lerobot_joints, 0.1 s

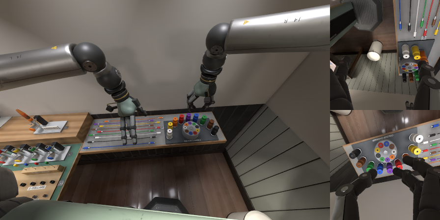R joints 128 22 -122 98 -69 32 72, 544 -129 1122, 0 0 -100, 0 100 0, 29, tips 0 -24 145, 23 41 147, 0 23 147, -23 41 147. L joints 110 51 -98 121 -73 28 -19, 430 146 1098, -13 -33 -94, 99 -9 -10, 126, tips 0 76 145, 23 -102 129, 0 -74 147, -23 -102 129. Torso joints 786. Base. Camera 136 7 1513, 69 6 -72, 8 -100 0
{"right_j1.pos": 127.7, "right_j2.pos": 21.9, "right_j3.pos": -122.0, "right_j4.pos": 97.8, "right_j5.pos": -69.3, "right_j6.pos": 32.0, "right_j7.pos": 72.0, "right_grip.pos": 23, "right_thumb_x.pos": 0.0, "right_thumb_y.pos": -24.5, "right_thumb_z.pos": 145.0, "right_index_x.pos": 23.0, "right_index_y.pos": 41.2, "right_index_z.pos": 146.7, "right_middle_x.pos": 0.0, "right_middle_y.pos": 22.7, "right_middle_z.pos": 146.9, "right_ring_x.pos": -23.0, "right_ring_y.pos": 41.2, "right_ring_z.pos": 146.7, "left_j1.pos": 110.0, "left_j2.pos": 51.2, "left_j3.pos": -97.7, "left_j4.pos": 120.8, "left_j5.pos": -73.4, "left_j6.pos": 27.6, "left_j7.pos": -19.0, "left_grip.pos": 100, "left_thumb_x.pos": 0.0, "left_thumb_y.pos": 75.5, "left_thumb_z.pos": 145.0, "left_index_x.pos": 23.0, "left_index_y.pos": -102.2, "left_index_z.pos": 129.3, "left_middle_x.pos": 0.0, "left_middle_y.pos": -74.1, "left_middle_z.pos": 146.5, "left_ring_x.pos": -23.0, "left_ring_y.pos": -102.2, "left_ring_z.pos": 129.3, "t1.pos": 785.7, "forward.pos": 0.0, "left.pos": 0.0, "turn_left.pos": 0.0}

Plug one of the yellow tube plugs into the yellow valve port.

{"right_j1.pos": 127.7, "right_j2.pos": 21.9, "right_j3.pos": -122.0, "right_j4.pos": 97.8, "right_j5.pos": -69.3, "right_j6.pos": 32.0, "right_j7.pos": 71.9, "right_grip.pos": 23, "right_thumb_x.pos": 0.0, "right_thumb_y.pos": -24.5, "right_thumb_z.pos": 144.9, "right_index_x.pos": 23.0, "right_index_y.pos": 41.0, "right_index_z.pos": 146.6, "right_middle_x.pos": 0.0, "right_middle_y.pos": 23.1, "right_middle_z.pos": 146.1, "right_ring_x.pos": -23.0, "right_ring_y.pos": 41.0, "right_ring_z.pos": 146.6, "left_j1.pos": 116.2, "left_j2.pos": 48.2, "left_j3.pos": -103.9, "left_j4.pos": 121.0, "left_j5.pos": -73.0, "left_j6.pos": 27.5, "left_j7.pos": -14.8, "left_grip.pos": 100, "left_thumb_x.pos": 0.0, "left_thumb_y.pos": 75.7, "left_thumb_z.pos": 144.9, "left_index_x.pos": 23.0, "left_index_y.pos": -102.5, "left_index_z.pos": 129.0, "left_middle_x.pos": 0.0, "left_middle_y.pos": -74.1, "left_middle_z.pos": 146.5, "left_ring_x.pos": -23.0, "left_ring_y.pos": -102.5, "left_ring_z.pos": 129.0, "t1.pos": 785.4, "forward.pos": 0.0, "left.pos": 0.0, "turn_left.pos": 0.0}
